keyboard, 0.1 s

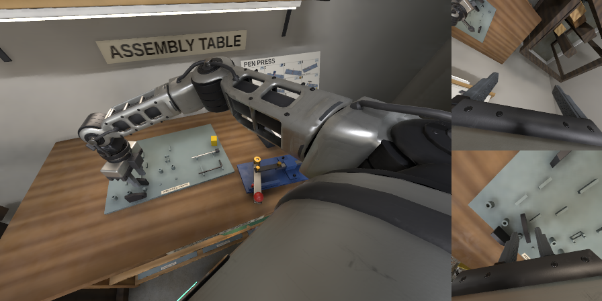R -291 434 268, 0 100 0, 6 0 100, 33. L -480 -106 -27, -40 88 25, -65 -8 -76, 110. Base. Head -39 48. Camera 1334, 0 74 67, 100 0 0

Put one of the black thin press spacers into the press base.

R> x33
